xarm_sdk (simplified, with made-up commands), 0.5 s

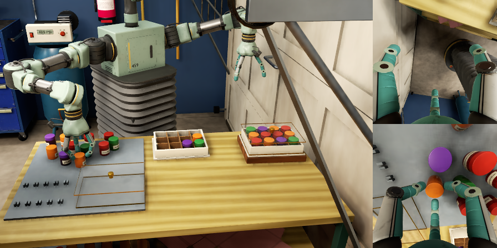R 397 -481 64, 0 0 -100, -28 96 0, 43, tips 0 -30 147, 26 15 147, -26 15 147. L 490 306 235, 0 0 -100, 22 -98 0, 142, tips 0 82 147, 71 -41 147, -71 -41 147. Base. Camera 1550 -906 769, -69 56 -45, 63 78 0
right.set_servo_cartesian([397.5, -480.7, 64.0, -179.9, -0.1, -163.5])
right.set_gripper_position(259)
right.move_thumb(0.0, -29.6, 146.7)
right.move_index(25.8, 14.8, 146.6)
right.move_middle(-25.5, 15.0, 147.1)
left.set_servo_cartesian([489.7, 305.7, 234.8, -180.0, 0.2, 12.5])
left.set_gripper_position(850)
left.move_thumb(0.0, 82.0, 146.6)
left.move_index(71.1, -41.0, 146.5)
left.move_middle(-71.1, -41.1, 146.5)
base.move(0.0, 0.0, 0.0)

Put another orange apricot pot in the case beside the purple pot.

right.set_servo_cartesian([397.3, -480.4, 58.6, -179.9, 0.0, -163.5])
right.set_gripper_position(122)
right.move_thumb(0.0, -19.4, 144.1)
right.move_index(14.2, 7.7, 143.1)
right.move_middle(-12.9, 7.0, 142.7)
left.set_servo_cartesian([489.4, 305.8, 234.9, -180.0, 0.2, 12.5])
base.move(-0.2, 0.1, 0.0)
